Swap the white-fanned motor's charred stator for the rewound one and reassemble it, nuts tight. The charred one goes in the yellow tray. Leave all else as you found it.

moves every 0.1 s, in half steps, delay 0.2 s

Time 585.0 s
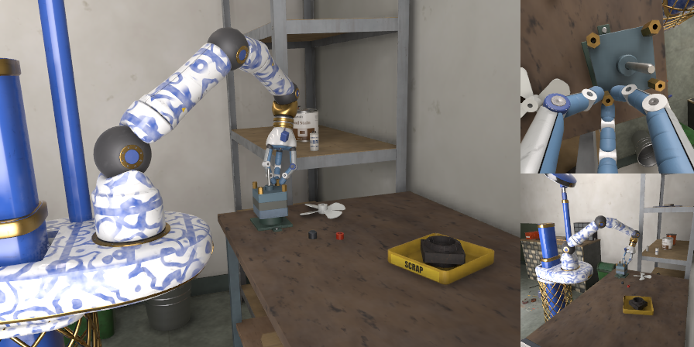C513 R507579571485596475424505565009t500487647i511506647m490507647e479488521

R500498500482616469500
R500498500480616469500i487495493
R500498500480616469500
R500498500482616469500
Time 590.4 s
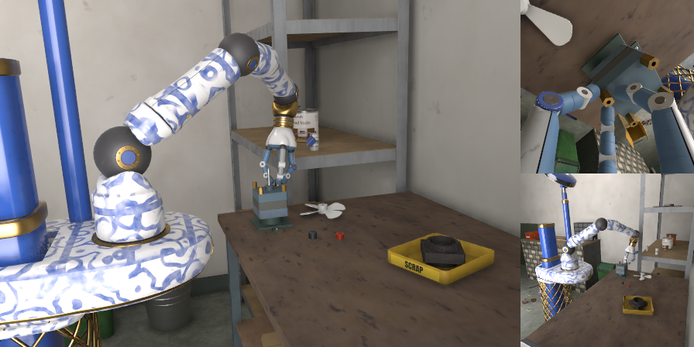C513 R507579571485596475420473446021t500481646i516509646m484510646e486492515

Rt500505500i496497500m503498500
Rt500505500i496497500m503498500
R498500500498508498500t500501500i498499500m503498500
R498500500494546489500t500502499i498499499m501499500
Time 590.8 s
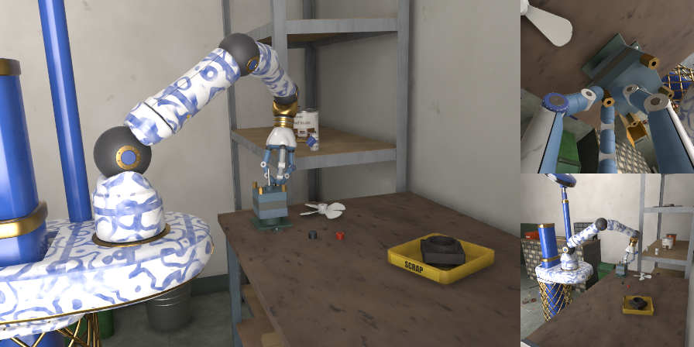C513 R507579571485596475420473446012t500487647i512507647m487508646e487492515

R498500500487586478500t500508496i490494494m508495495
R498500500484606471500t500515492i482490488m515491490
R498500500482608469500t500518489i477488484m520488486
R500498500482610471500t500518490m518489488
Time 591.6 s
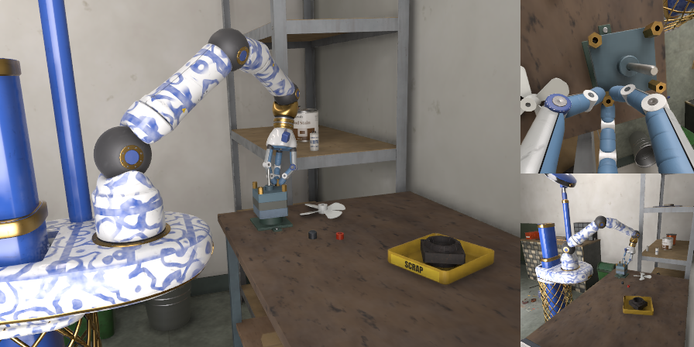C513 R507579571485596475421504561007t500488646i511505646m490507645e479488521

R500498502482610471500
R500498500482610471500i478491486m516489489
R500498500482610471500
R500498500482610471500
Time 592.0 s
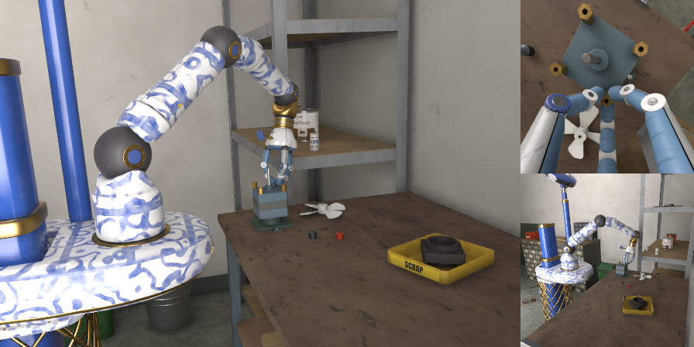C513 R507579571485596475492524597007t500488647i511504646m491506645e474487524

R500498500482610471500
R500498500482610471500t500519489i479492488m515489490
R500498500482610471500
R500498500482610471500
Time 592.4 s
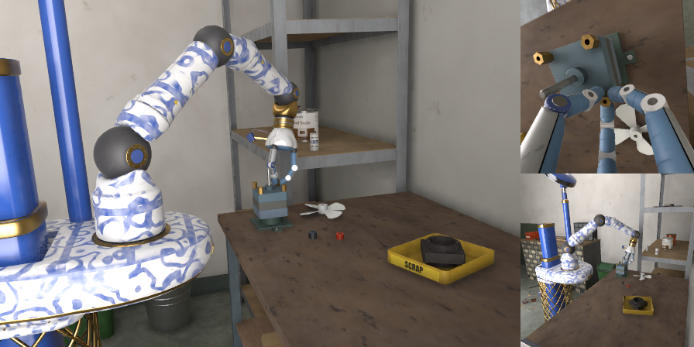C513 R507579571485596475568528567007t500488647i510504645m490506645e470486528

R500500500482610471500i481492489m518488488e475502523
R500500498482610471500
R500500498482610471500i482491489m519487486
R500500498482610471500
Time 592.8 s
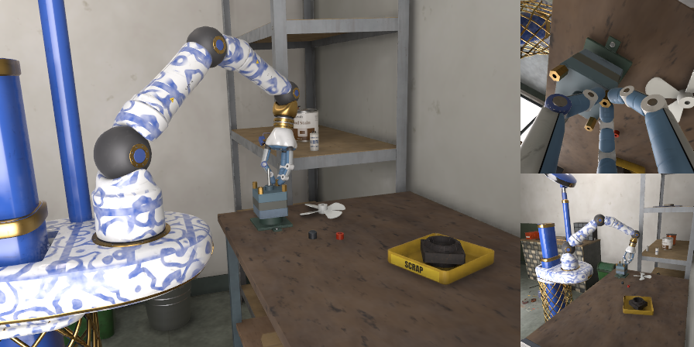C513 R507579571485596475599514493007t500488647i508505645m488506647e465487532

R500500498482610471500
R500500498482610471500
R500500498480610471500t500517490m520485485
R498498498480610471500
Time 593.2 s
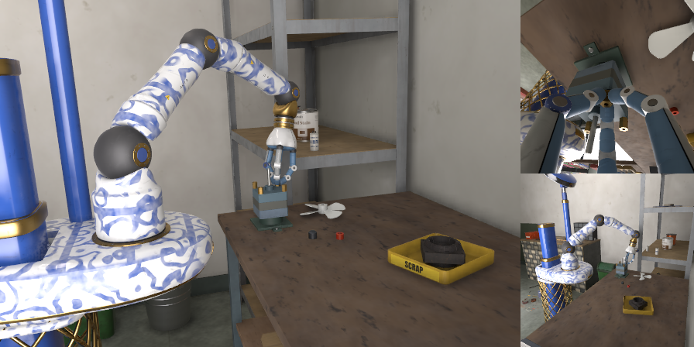C513 R507579571485596476563491423007t500489646i508505645m488507647e461488536

R498500498482610471500
R498500498482610471500
R498500498483602475500
R498500498488566484500
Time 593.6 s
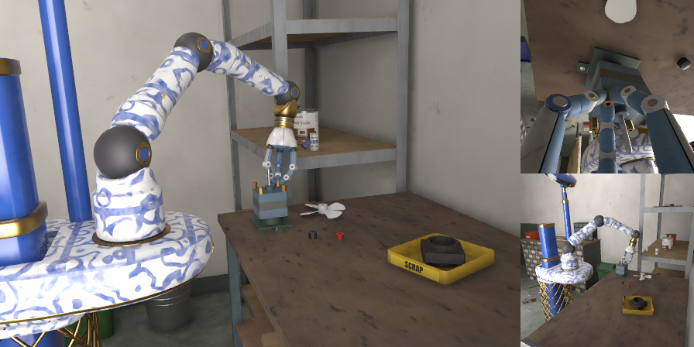C513 R508579571485596476485474405007t500490645i510506646m488507647e456489540

Rt500515491i479490486
hold
hold
Rt500508496i488496494m509491494
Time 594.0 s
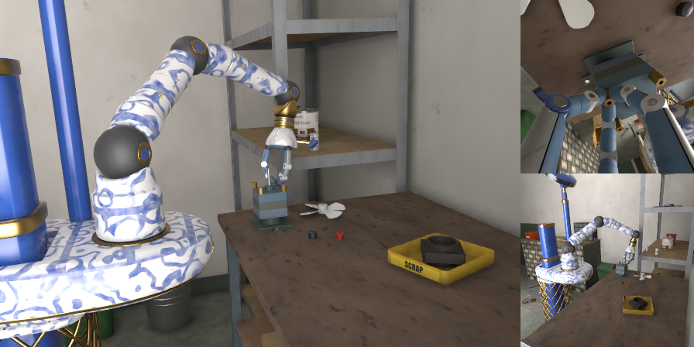C513 R507579571485596475448471420007t500490645i511505647m490508646e455490541

Rt500501500i500500501m500500501
R498500498500496502500t500499500i501501500m499501500
Rt500499500i501501500m499501500
R500502498500498500500t500498499i501501499m498501499
R500500498t500498499i502502499m497501499
R500488500t500491500i508505499m492503500
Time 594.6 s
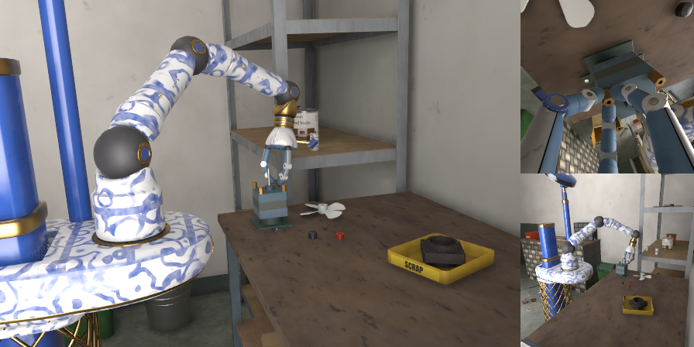C513 R507579571485596475449471419012t500487646i513506647m488509647e455490541

R500472500t500488501i508506500
R500450500t500490501
R500432498t500496501m497501500
R505420493502496500500i501501500
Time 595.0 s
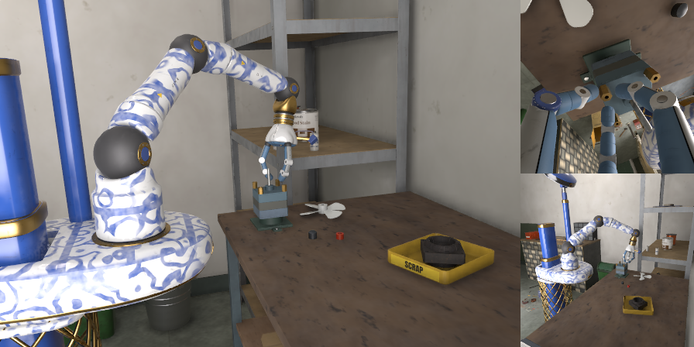C513 R507573571485596475449471419030t500476646i520511647m481512647e454488540

R515422480504488503500m499500500
R535464455510472503500
R552510431516458504500
R560540422518452503500
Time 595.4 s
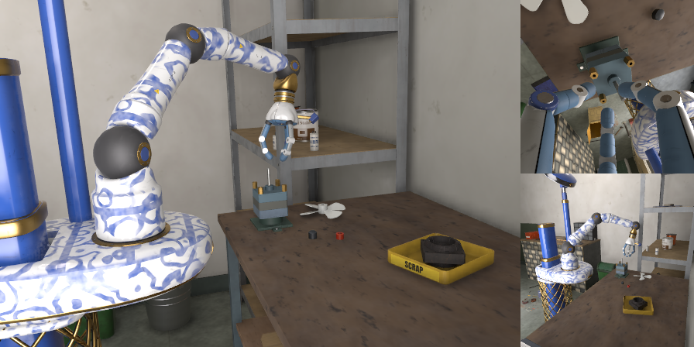C513 R511560566487597477458474413032t500476647i521512647m480512646e455482534

R562550420518452501500
R560554420516452500500
R560552420516450498500e533494468
R560552422517450496500e537498467
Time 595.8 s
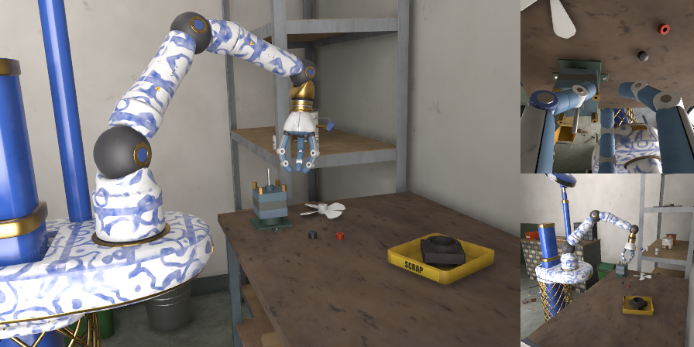C513 R524570550491599486491485402032t500476647i521512647m480512646e461478525

R560554422515450496500
R558556421513452496500
R555558427513454494500
R542566443511464494500
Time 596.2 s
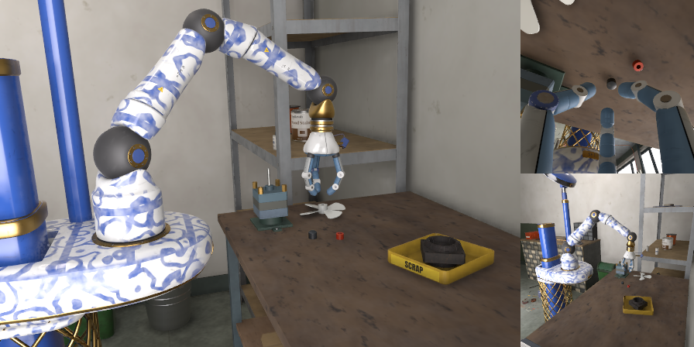C513 R537582533496600494526496404032t500476647i521512647m480512646e471479518

R530574460507474495500
R515564480505486497500
R505546493502494498500
R500524498
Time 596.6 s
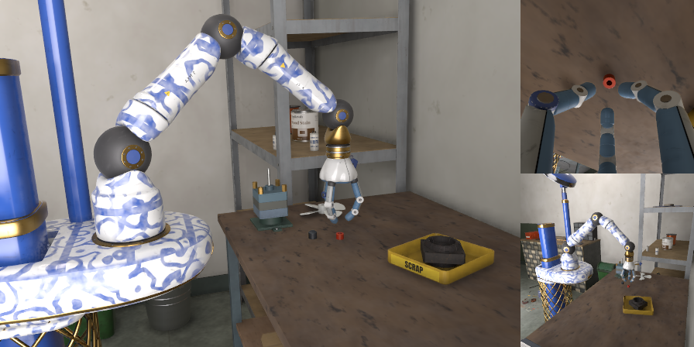C513 R544596524500600500545500411032t500476647i521512647m480512646e480483513

hold
hold
hold
R500508502
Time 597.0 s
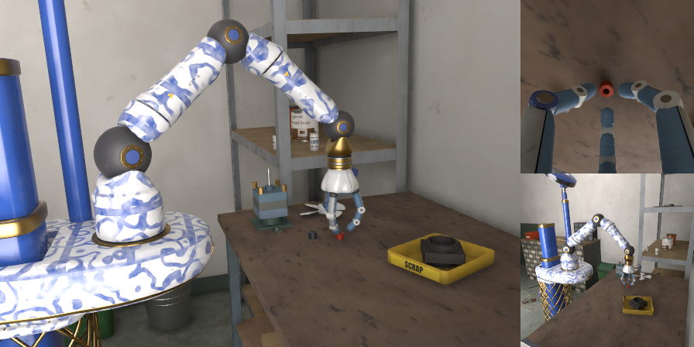C513 R544599524500600500546500411032t500476647i521512647m480512646e481485513

R500518502
R500522502
R500520500
R500514500
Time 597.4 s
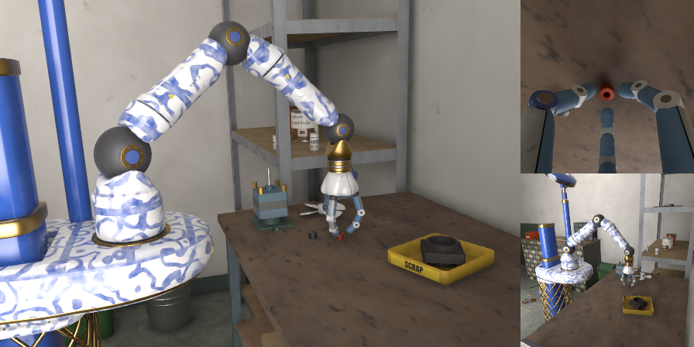C513 R544602525500600500546500411032t500476647i521512647m480512646e482486514

hold
hold
hold
Rt500505500i495498500m504497500
hold
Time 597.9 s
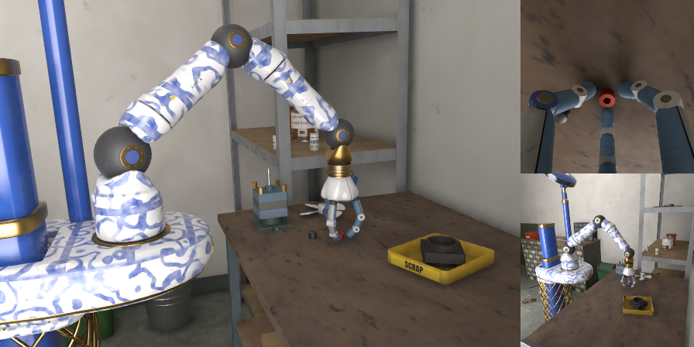C513 R544604525500600500546500411032t500476647i521512647m480512646e483487514

Rt500505500
Rt500505500i495497500m504498500
Rt500505500i496497500m504498500
Rt500505500i496497500m504498500
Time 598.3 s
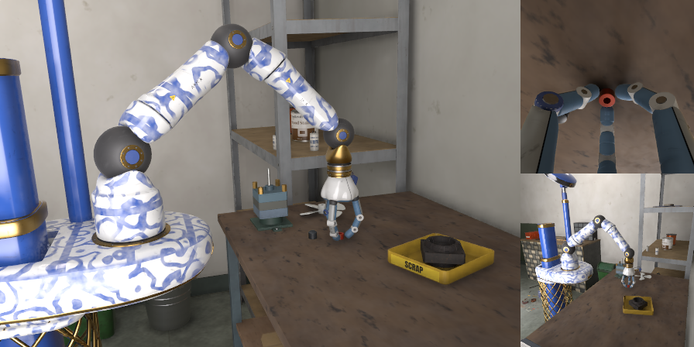C513 R544604525500600500546500411021t500481647i516510647m484509647e483487514

Rt500505500i495497500m505497500
Rt500505498i493496497m506496497
Rt500512493i484490490m516491490
Rt500520488i475486481m525486482
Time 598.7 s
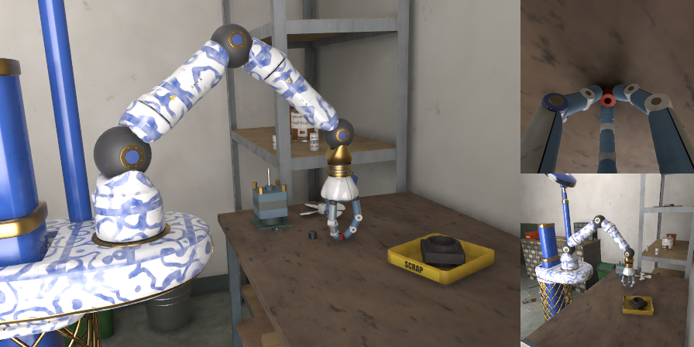C513 R544604525500600500546500411015t500485648i514508648m486508648e483487514

R500494500t500521487i474485480m526486481
R500482500t500520488m525486482
R495462503i475487482
R491440509t500519489
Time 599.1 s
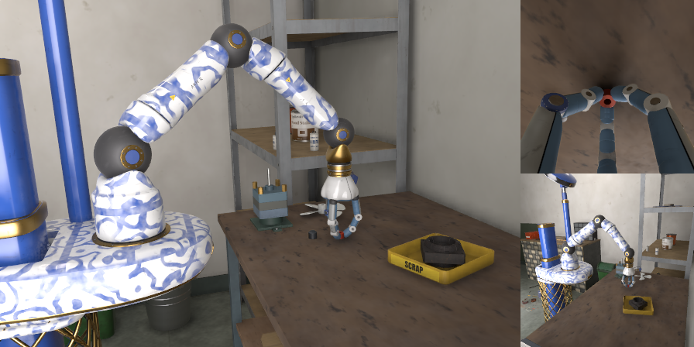C513 R544602525500600500546500411012t500486646i513506646m487508646e482487514

R475424521t500513493i481492489m518488488
R456422536t500514493i480492488m519487487
R441428548t500516491i478491486m521486485
R433434555t500518490i475489484m524485483
